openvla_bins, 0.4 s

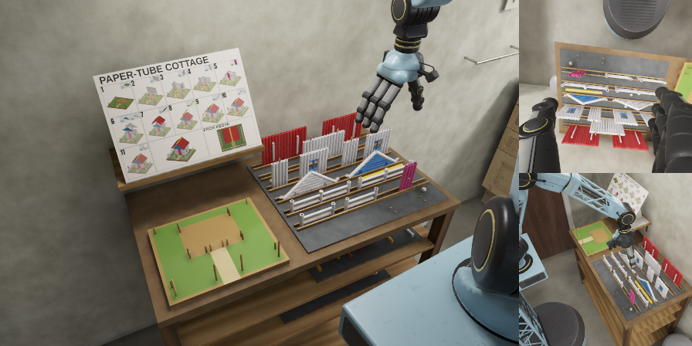R 368 -168 1056, 3 79 62, -88 31 -35, 152, tips 0 -92 176, 30 90 178, 0 90 178, -30 90 178. Base. Camera 870, -3 -79 -62

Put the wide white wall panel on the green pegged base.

114 131 161 134 154 169 226 128 139 128 128 117 128 128 117 128 128 117 128 128 128 128
